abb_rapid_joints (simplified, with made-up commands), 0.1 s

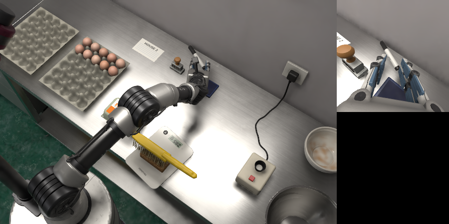R joints 10 68 67 -80 -32 -124, 813 -1 35, 75 40 -53, 47 -88 0, 44. Torso joints 89. Camera -43 -483 1391, 38 29 -87, 60 -80 0
MoveAbsJ [10.0,67.7,66.8,-80.2,-32.1,-124.0], v10, fine, tool0;
g_MoveTo 43.7;
Set_torso [89.2];

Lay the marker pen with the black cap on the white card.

MoveAbsJ [11.5,70.8,59.4,-91.0,-35.9,-115.5], v500, fine, tool0;
